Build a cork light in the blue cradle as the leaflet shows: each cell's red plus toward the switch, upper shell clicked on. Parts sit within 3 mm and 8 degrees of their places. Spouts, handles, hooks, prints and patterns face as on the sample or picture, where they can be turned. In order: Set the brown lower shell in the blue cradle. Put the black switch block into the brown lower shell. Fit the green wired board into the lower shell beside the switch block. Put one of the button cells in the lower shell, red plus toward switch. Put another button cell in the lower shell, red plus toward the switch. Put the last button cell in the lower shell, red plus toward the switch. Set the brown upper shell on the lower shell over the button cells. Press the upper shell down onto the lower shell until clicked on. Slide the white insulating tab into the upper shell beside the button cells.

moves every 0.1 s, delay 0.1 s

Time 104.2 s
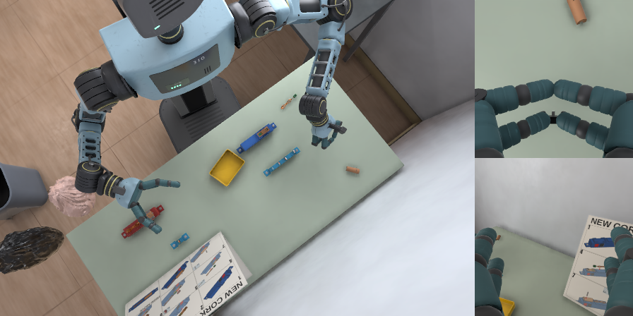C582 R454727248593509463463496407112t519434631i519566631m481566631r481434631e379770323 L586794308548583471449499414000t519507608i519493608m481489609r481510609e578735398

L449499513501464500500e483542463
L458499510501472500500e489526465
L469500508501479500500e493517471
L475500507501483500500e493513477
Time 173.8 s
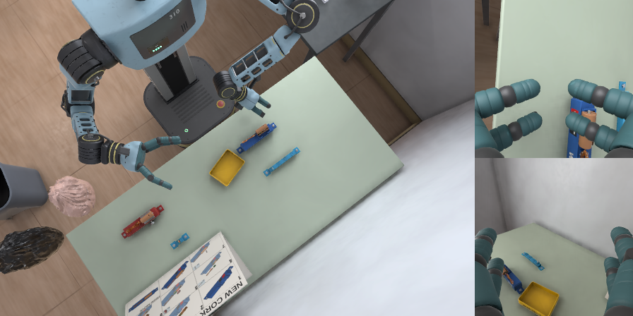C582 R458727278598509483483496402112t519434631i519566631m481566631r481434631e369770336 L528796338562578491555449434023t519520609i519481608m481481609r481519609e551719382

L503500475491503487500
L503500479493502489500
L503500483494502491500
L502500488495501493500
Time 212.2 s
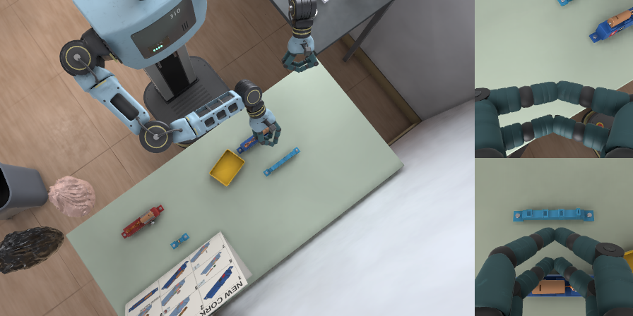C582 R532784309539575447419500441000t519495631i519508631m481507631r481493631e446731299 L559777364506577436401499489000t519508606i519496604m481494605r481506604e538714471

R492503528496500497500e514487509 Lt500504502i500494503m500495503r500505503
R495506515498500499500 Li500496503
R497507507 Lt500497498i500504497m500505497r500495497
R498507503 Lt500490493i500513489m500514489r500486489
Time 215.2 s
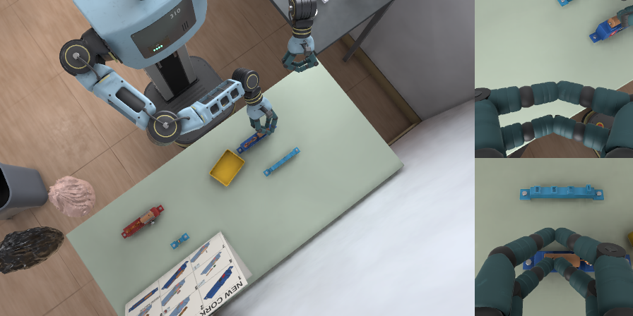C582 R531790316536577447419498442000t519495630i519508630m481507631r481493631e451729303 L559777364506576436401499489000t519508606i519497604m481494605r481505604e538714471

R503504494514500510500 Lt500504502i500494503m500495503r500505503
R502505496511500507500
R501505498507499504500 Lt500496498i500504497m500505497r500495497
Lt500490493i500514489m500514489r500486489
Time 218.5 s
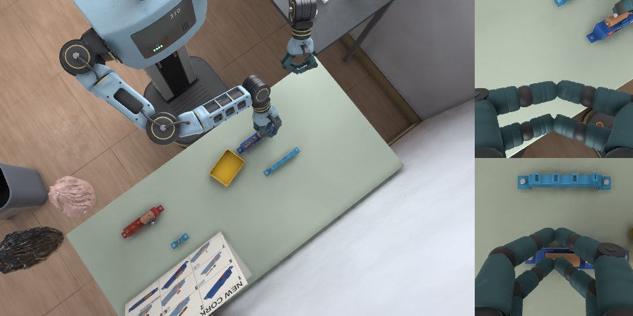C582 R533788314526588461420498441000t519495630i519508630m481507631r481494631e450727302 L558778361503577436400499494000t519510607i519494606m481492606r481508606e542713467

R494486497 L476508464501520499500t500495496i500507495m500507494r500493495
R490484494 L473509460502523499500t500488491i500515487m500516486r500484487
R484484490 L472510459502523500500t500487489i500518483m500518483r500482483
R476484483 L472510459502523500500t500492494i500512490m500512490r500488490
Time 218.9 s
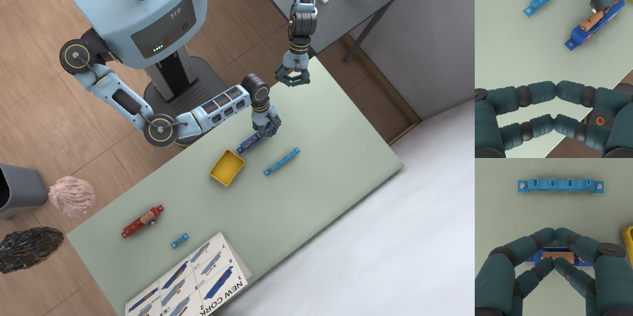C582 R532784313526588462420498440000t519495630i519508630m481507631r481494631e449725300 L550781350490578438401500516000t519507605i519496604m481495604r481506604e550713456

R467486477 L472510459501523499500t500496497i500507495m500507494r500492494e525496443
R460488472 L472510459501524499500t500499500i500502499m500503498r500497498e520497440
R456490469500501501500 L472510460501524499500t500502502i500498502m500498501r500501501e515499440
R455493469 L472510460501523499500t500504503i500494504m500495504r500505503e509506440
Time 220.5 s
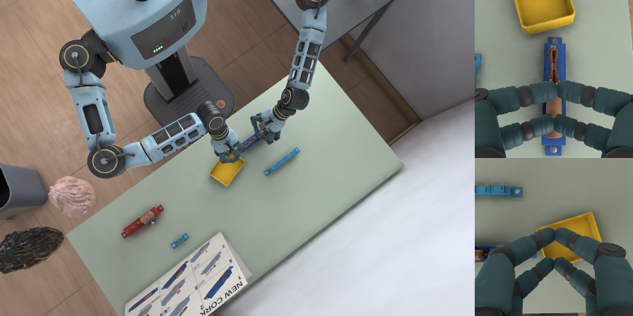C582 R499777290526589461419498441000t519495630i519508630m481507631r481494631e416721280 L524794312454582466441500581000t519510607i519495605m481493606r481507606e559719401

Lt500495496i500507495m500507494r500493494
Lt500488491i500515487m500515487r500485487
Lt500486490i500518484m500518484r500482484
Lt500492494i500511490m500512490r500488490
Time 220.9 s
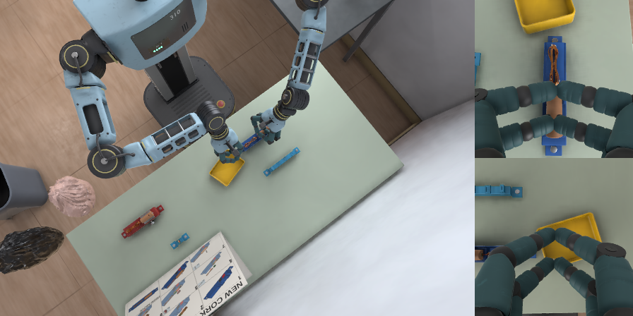C582 R499777290526589461419498441000t519495630i519508630m481507631r481494631e416721280 L524795312453582466441500581000t519507605i519497603m481495604r481505603e559719401

R500500500 Lt500496497i500507495m500507494r500493495
Lt500499500i500502499m500503498r500497499
Lt500502502i500498502m500499501r500502501
R499500501 Lt500504503i500494504m500495504r500505504
Lt500504502m500495503r500505503
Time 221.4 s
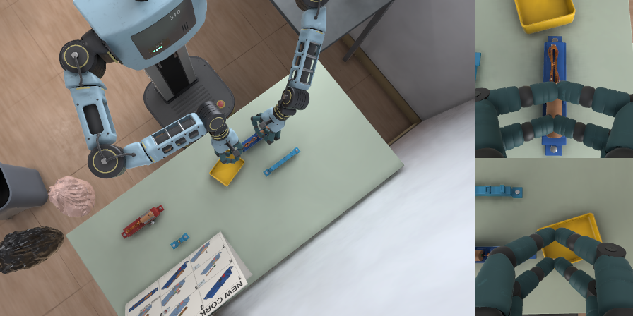C582 R499777290526589461419498441000t519495630i519508630m481507631r481494631e416721280 L524795312453582466441500581000t519508606i519496604m481494605r481506605e559719401

Lm500497502
Lt500495496i500507494m500507494r500493494
Lt500488491i500516486m500516486r500484486
Lt500487489i500518483m500518483r500482483
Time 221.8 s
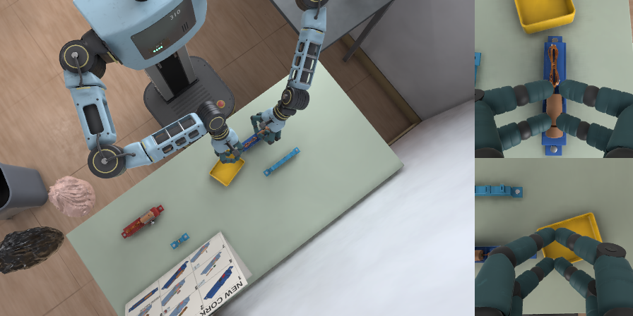C582 R499777290526589461419498441000t519495630i519508630m481507631r481494631e416721280 L524795312453582466441500581000t519509606i519495605m481493605r481507605e559719401

Lt500491494i500512490m500513489r500487489
Lt500495496i500507494m500508493r500492493
L499500501t500498499i500503498m500504497r500496497
L499501501t500501501i500499501m500499500r500501500
L499502501t500504503i500495504m500495503r500505503
L499502501t500504502i500494503m500495503r500505503
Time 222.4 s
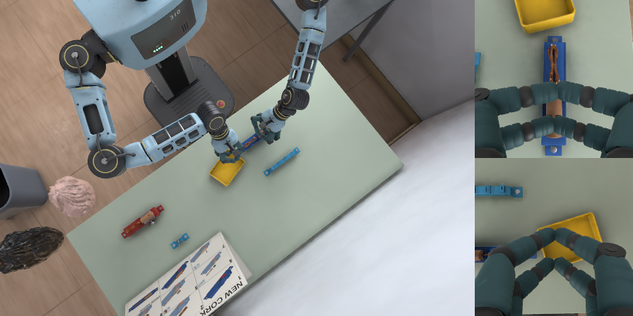C582 R499777290526589461419498441000t519495630i519508630m481507631r481494631e416721280 L524795312453582466441500581000t519509606i519496604m481494605r481506604e559719401

L499502501i500496502m500497502r500503502
L499502500t500495496i500507495m500508495r500492495
L499502500t500488490i500516486m500516486r500484486
L498502500t500487490i500517484m500517484r500483484
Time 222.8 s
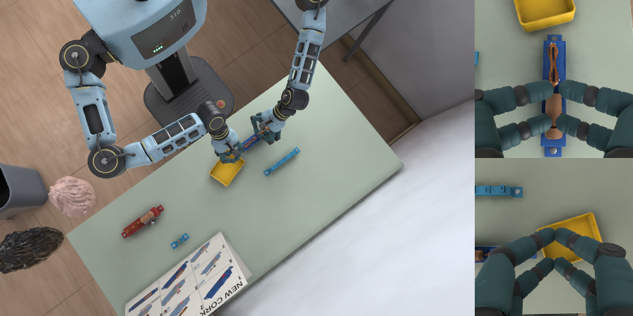C582 R499777290526589461419498441000t519495630i519508630m481507631r481494631e416721280 L524796312453582466441500581002t519511607i519493606m481491606r481509606e559720401

L498503500t500492495i500511491m500512490r500488490
L498505500t500496498i500506496m500507495r500493495
L498506500t500499500i500502499m500503499r500498499
L497506500t500502502i500497502m500498502r500502502
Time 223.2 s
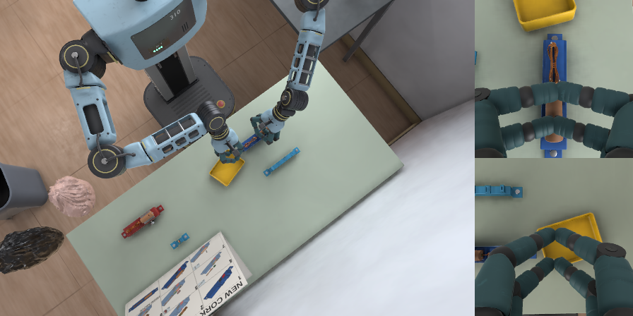C582 R499777290526589461419498441000t519495630i519508630m481507631r481494631e416721280 L524797312453582466441500581000t519507605i519497604m481495604r481505604e559721400

L497507500t500505503i500494504m500494504r500506504
L497508500t500504502i500495503m500494504
L497508499t500501500i500499501m500496503r500504503
L498508500t500493495i500509493m500503498r500497498
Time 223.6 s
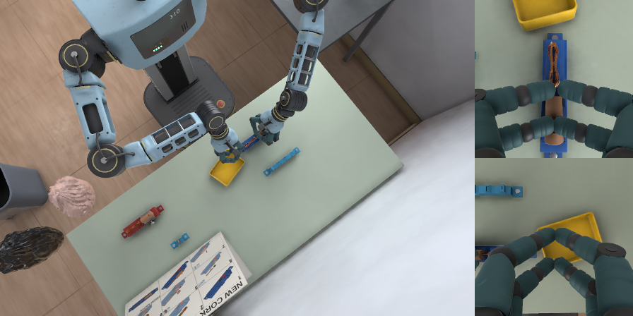C582 R499777290526589461419498441000t519495630i519508630m481507631r481494631e416721280 L523798312454582466441500581003t519511608i519493607m481494603r481507603e558721399

Lt500488491i500516486m500509493r500491493
Rt500501499 Lt500487490i500517484m500511491r500489491
Lt500492495i500511491m500507496r500493496
Lt500496497i500507495m500503500r500498500
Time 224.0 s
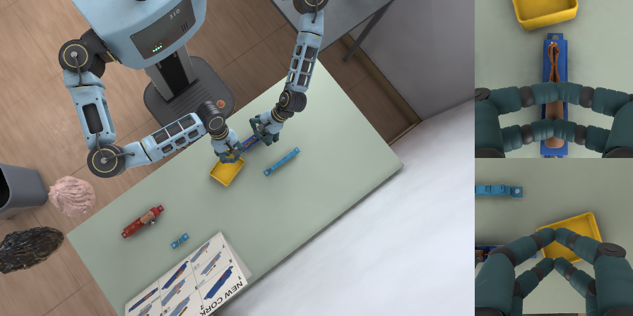C582 R499777290526589461419498441000t519495630i519508630m481507631r481494631e416721280 L523799311454582466441500581000t519507605i519497603m481495600r481505600e558721399

Lt500499499i500502498m500499503r500501503
Lt500502501i500498501m500495506r500505506
L498506501t500504503i500495504m500493508r500508508
L497508501i500495503
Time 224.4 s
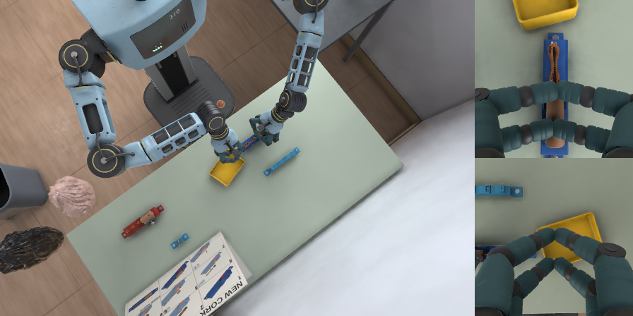C582 R499777290526589461419498441000t519494630i519508630m481507631r481494631e416721280 L523799311454582466441500581000t519509606i519496605m481494601r481505600e558721399

L497510501t500502501m500495506
Rt500502499 L497511501t500498499i500501499m500501500r500504506
L497513500t500497498i500504498m500505498r500503506
L497514500t500496499i500505498m500506498r500502507
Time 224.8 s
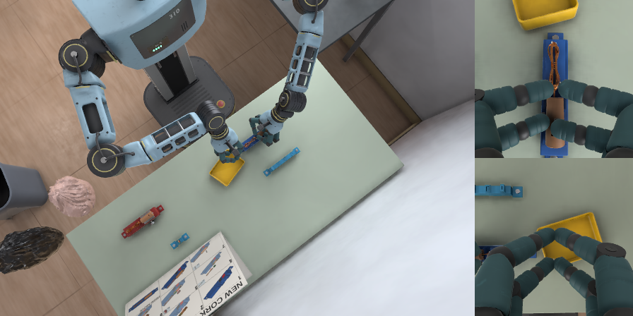C582 R499777291526589461419498441000t519494630i519508630m481507631r481494631e416721280 L523799311455583466441500581002t519510608i519493607m481489607r481504599e558721398

L496514500t500496499i500505498m500508497r500501506
L496515500i500504498m500509497r500500506
Lt500500501i500500502m500505500r500503509
L496515500t500501501i500499501m500506500
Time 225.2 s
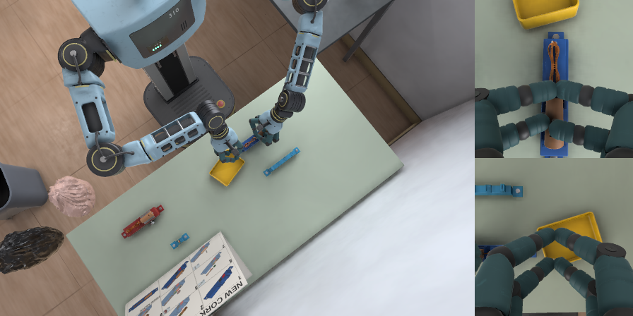C582 R499777291526589461419498441000t519495630i519508630m481507631r481494631e416721280 L523799311456583466440501580000t519508607i519495606m481488608r481503599e558721398

hold
hold
Lt500496497i500505496m500512494r500500507
Lt500494495i500509493m500515491r500497505
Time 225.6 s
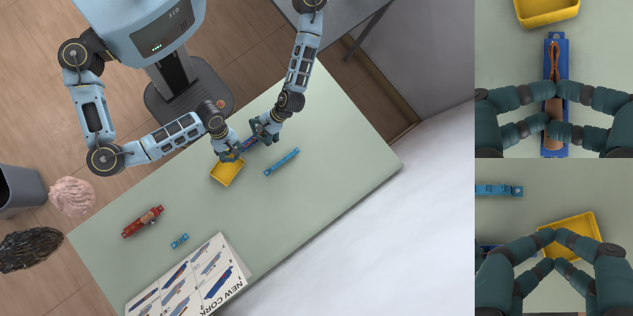C582 R499777291526588461419498441000t519495630i519508630m481507631r481494631e416721280 L523799311456583466440501580000t519509608i519494607m481488609r481502598e558721398

Lm500516491
L496513501t500498499i500503498m500511495r500501508
L496511502t500502502i500498502m500506499r500505511
L497509502t500502501
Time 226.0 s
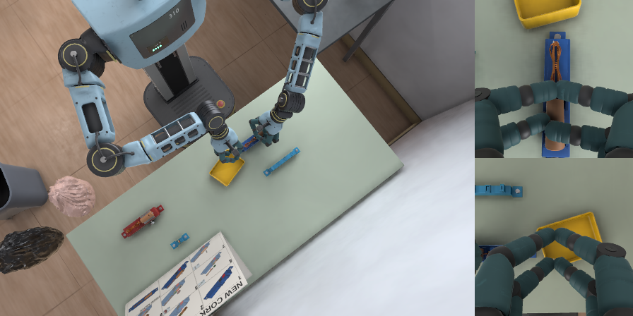C582 R499777290526589461419498441000t519495630i519508630m481507631r481494631e416721280 L523799311456583466440501580000t519507607i519496606m481489608r481500598e558721398

L498507503m500507499
Ri500496499 L498504503
L498502503t500494495i500508493m500515491r500498505
L498502503t500492493i500511489m500518486r500494502
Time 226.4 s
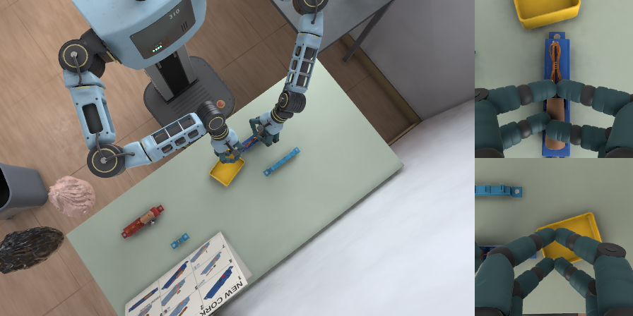C582 R499777290526589461419498441000t519494630i519508630m481507631r481494631e416721280 L523799311455583466441501581000t519509608i519494608m481490610r481501600e558721398

L498502503
Lt500497498i500505496m500513490r500497503
Lt500501501i500500501m500508494r500501505
Lt500503503i500496503m500505497r500504507
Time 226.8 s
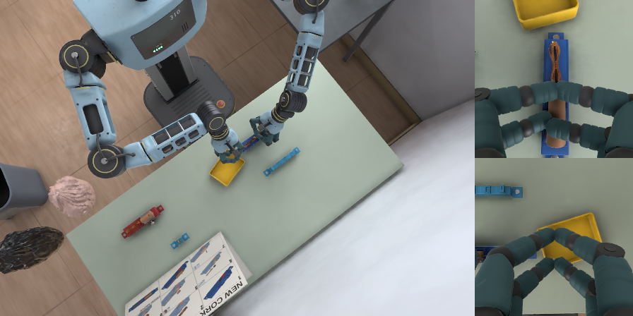C582 R499777290526589461419498441000t519494630i519507630m481507631r481494631e416721280 L523799311454582466441500581000t519507606i519496605m481491611r481501601e558721399

Lt500503502
Lm500505496
Lt500499499i500501499m500507495r500502506
L499501501t500497499i500503499
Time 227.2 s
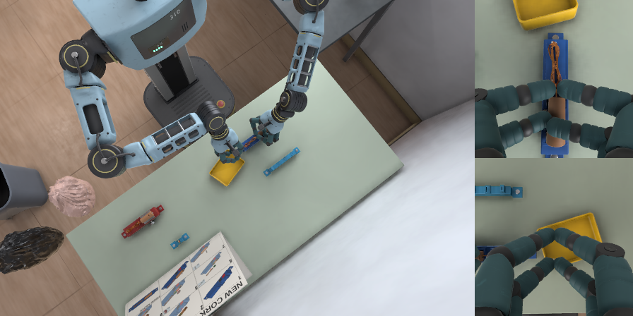C582 R499777290526589461419498441000t519494630i519507630m481507631r481494631e416721280 L523798311454582466441500581001t519510608i519493608m481490611r481501602e558721399

L500500501r500502505
L501499500
L501498500i500500501m500505496r500503505
L501496500
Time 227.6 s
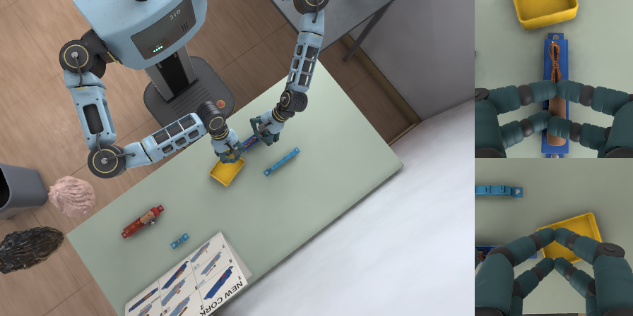C582 R499777290526589461419498441000t519494630i519507630m481507631r481494631e416721280 L524798311454582466441500581000t519508608i519495607m481491611r481502603e558721399

L501495500
L501494500i500501500
L501493501t500499500
L500492501
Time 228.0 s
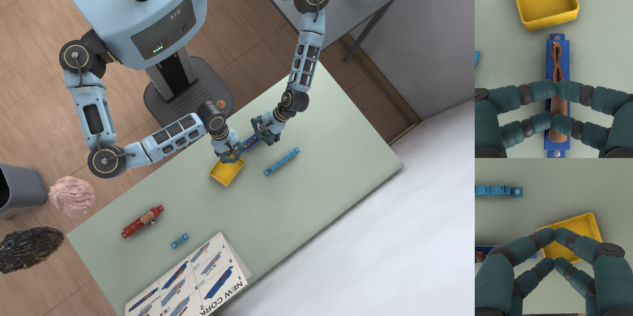C582 R499777290526589461419498441000t519494630i519507630m481507631r481494631e416721280 L524797311453582466441500581000t519508608i519495608m481492610r481505607e559721400

L499491501i500501499e501492501
L498490502
L498490502
L498493502
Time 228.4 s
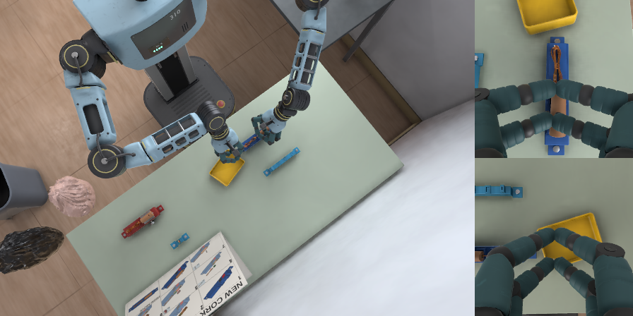C582 R499777290526589461419498441000t519494630i519507630m481507631r481494631e416721280 L524793312453582466441500581000t519508608i519495608m481493610r481505608e559718401

L499494502i500502500
hold
Lr500500499
Lm500502498
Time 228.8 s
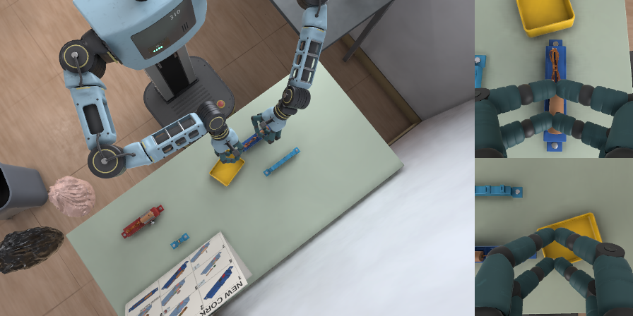C582 R499777290526589461419498441000t519494630i519507630m481507631r481494631e416721280 L524791312453582466441500581000t519508609i519495609m481493609r481506608e559717401

hold
Ri500497498 Li500501499m500502498r500499500
hold
Ri500497499
R501499502 L501499502r500499500
R504499505499500499500 L505498505499500500500
R509500509 L511495510499500501500
R515501514498500498500 L518493515498500502500
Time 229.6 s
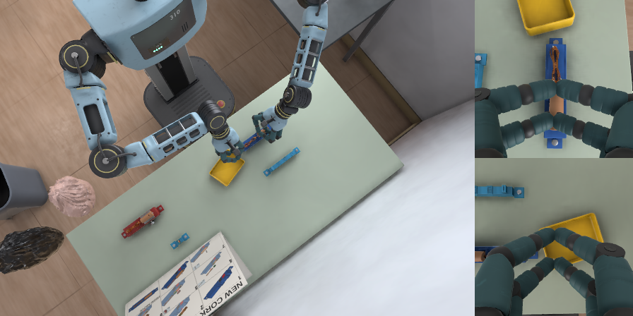C582 R501777291526588461419498441000t519494630i519508630m481507631r481494631e418721280 L526791313453581465441500581000t519508609i519495608m481493609r481506608e560717403

R521502519497500498500 L526490520498500504500t500498499
R525503523496500497500 L532488524497500504500
R529504526496501497500 L536487528497500505500
R531505528496501497500 L538487529496500505500i500502499
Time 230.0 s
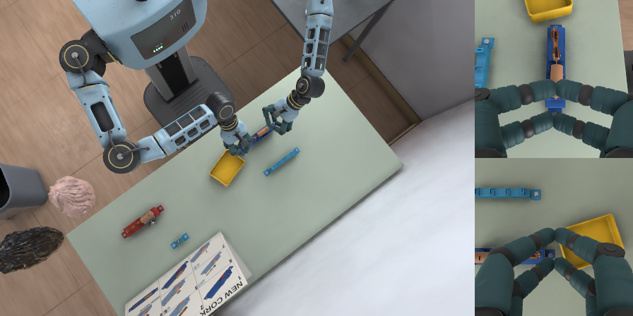C582 R508778297528586458419497441000t519494630i519508630m481507631r481494631e425722283 L535788320450578463441500580000t519508608i519495608m481493609r481506608e561718411

R532507529496501497500 L538486529496501505500
R532508529496500496500 L536487528497501504500
R531509528496500496500 L533487525497501504500e496516522
R529510526496500496500 L529488522498500504500e492531520
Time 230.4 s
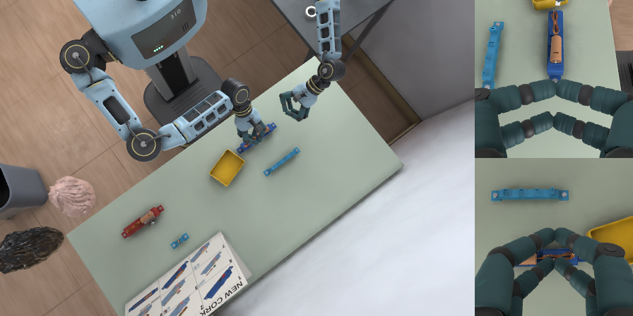C582 R522781309531583453418497443000t519494630i519508630m481507631r481494631e442725293 L550782331445573460441500581000t519508608i519495608m481493609r481506608e561719424

R524511523496500497500 L524492519498500503500t500499499i500501499e491536514
R520511519497500497500 L518495515e492529508
R514510513498500498500 L510497509e494519504
R508509508 L504497504
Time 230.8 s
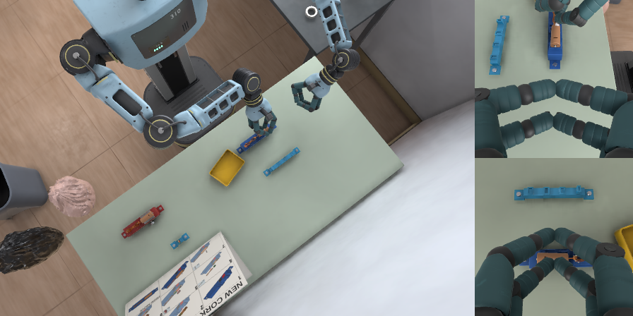C582 R530785316533580449418497443000t519494630i519508630m481507631r481494631e450727301 L558780337443571458441500581000t519508608i519495608m481493609r481506608e558730429

R503507504
R500505502 L499499500500500500500
hold
R499501500
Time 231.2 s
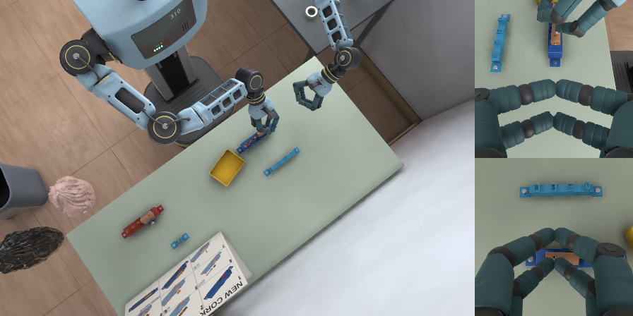C582 R531787317533579449418497443000t519494630i519508630m481507631r481494631e451728303 L559780337443571458441500581000t519508608i519495608m481493609r481506608e558730429

R499500500
hold
hold
Lm500502498
hold
R498499500
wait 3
R499499498502500501500
R500500497505501503500
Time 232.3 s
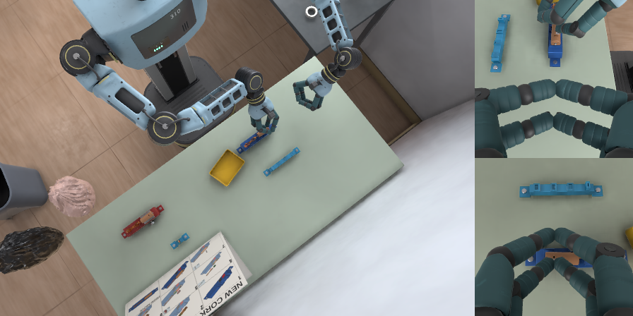C582 R531787316533580449418497443000t519494630i519508630m481507631r481494631e451728303 L559780337443570458441500581000t519508608i519495608m481493609r481506608e558730429

R501501495507501505500
R502502495508500505500
R501502496507500504500
R500501498
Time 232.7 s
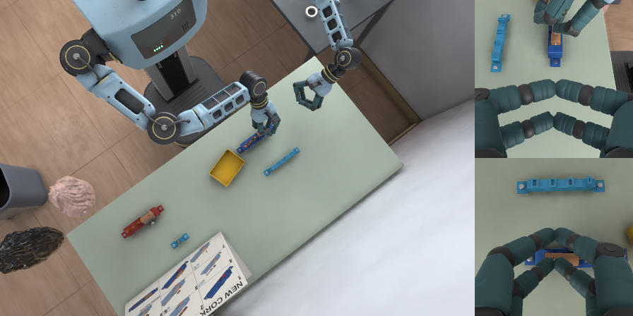C582 R532788315528586457418498443000t519494630i519508630m481507631r481494631e450728303 L559780337443570458441500581000t519508608i519495608m481493609r481506608e558730429

R499500500502500501500
hold
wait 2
R499500499
R499501499
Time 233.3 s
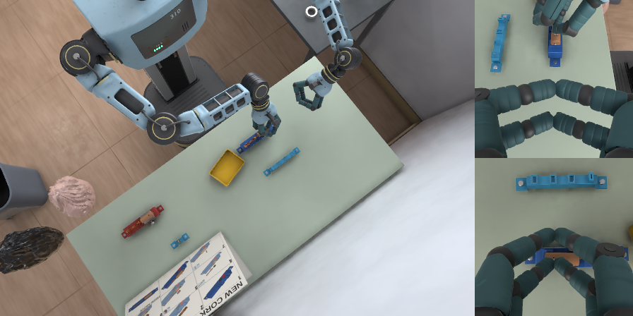C582 R532788315527587458418498443000t519494630i519508630m481507631r481494631e450729303 L559780337443570458441500581000t519508608i519495608m481493609r481506608e558730429

hold
R499501500
R499501501
R499502501501500501500
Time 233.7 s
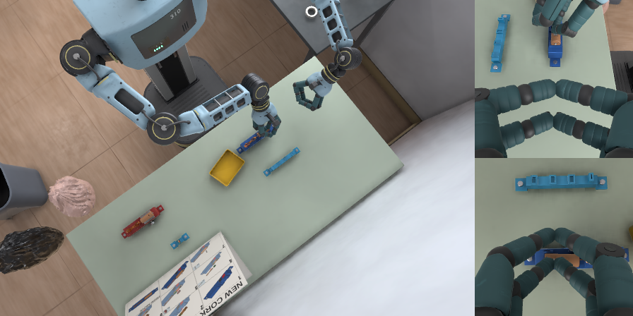C582 R533789315527587458418498443000t519494630i519508630m481507631r481494631e450729303 L559780337443570458441500581000t519508608i519495608m481493609r481506608e558730429

hold
R498500500
hold
hold
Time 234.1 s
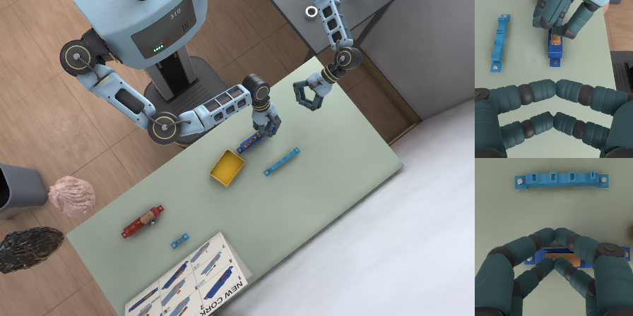C582 R533790315526587459418498443000t519494630i519508630m481507631r481494631e451729303 L559780337443570458441500581000t519508608i519495608m481493609r481506608e558730429

hold
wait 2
R499500500
R499501500501500500500
hold
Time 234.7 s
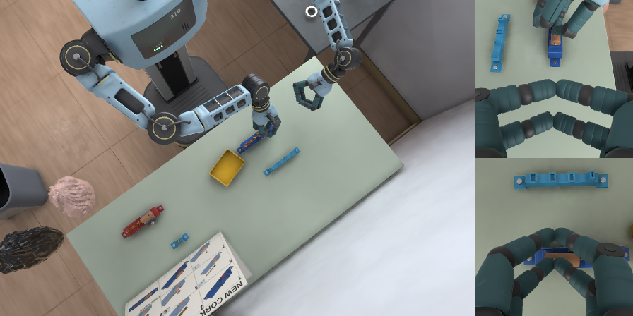C582 R532790315526587459418498443000t519494630i519508630m481507631r481494631e451729303 L559780337443570458441500581000t519508608i519495608m481493609r481506608e558730429

R499502500
R499502500501500501500
R499503500
R499503500
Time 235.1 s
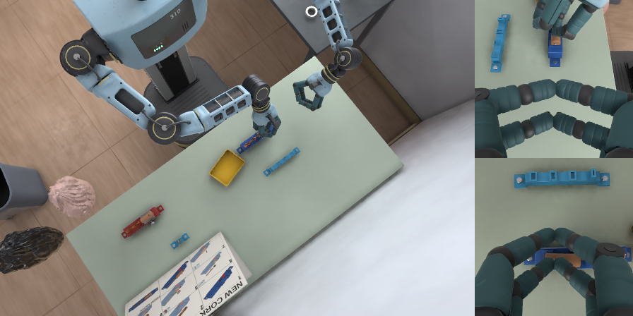C582 R533790315525588460418498443000t519494630i519508630m481507631r481494631e451729303 L559780337443570458441500581000t519508608i519495608m481493609r481506608e558730429

R499503500
R499502500
R498501500
hold
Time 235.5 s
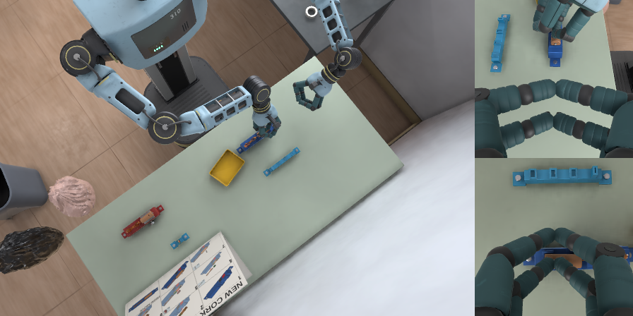C582 R533792314525588460418498443000t519494630i519508630m481507631r481494631e451730304 L559780337443570458441500581000t519508608i519495608m481493609r481506608e558730429

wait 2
R499500501
Rt500499500i500499499m500498499r500502499
Rt500493501i500505500m500503500r500496500
R499500500t500490501i500509501m500507500r500493500
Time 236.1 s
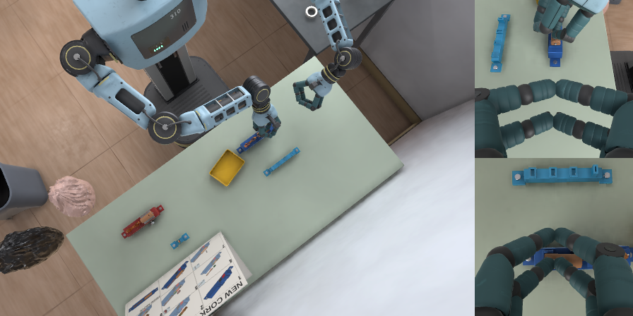C582 R533792315525588460418498443000t519494630i519508630m481507631r481493631e451730304 L559780337443570458441500581000t519508608i519495608m481493609r481506608e558730429

Rm500507500r500492500
Rr500495500
Ri500502500r500496501
Rr500499500
